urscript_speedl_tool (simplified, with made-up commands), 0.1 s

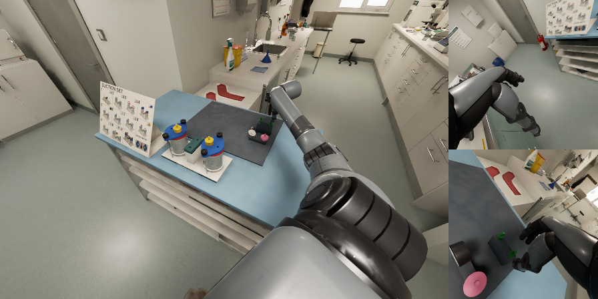R 264 493 752, 0 100 0, 6 0 100, 46, tips 17 15 124, 26 78 125, 6 78 125, -13 40 67. L -577 225 -126, 0 100 0, 62 0 -79, 96, tips 17 13 122, 29 -106 123, 6 -107 125, -18 -107 121. Base. Head -38 45. Camera 629, 0 71 71, 100 0 0

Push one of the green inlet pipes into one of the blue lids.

right: speedl(in_tool([0.005, -0.003, 0.086, 0.00, 0.00, 0.00]), a=5)
right: rq_move(157)
right: set_thumb([0.000, 0.011, 0.000])
right: set_index([0.000, 0.000, 0.000])
right: set_middle([0.000, -0.012, 0.000])
right: set_ring([0.000, 0.000, 0.000])
left: speedl(in_tool([0.000, 0.000, 0.000, 0.00, 0.00, 0.00]), a=5)
left: rq_move(0)
left: set_thumb([0.000, 0.000, 0.000])
left: set_index([0.000, 0.000, 0.000])
left: set_middle([0.000, 0.000, 0.000])
left: set_ring([0.000, 0.000, 0.000])
set_base([0.000, 0.000, 0.00])
set_head([0.00, 0.00])
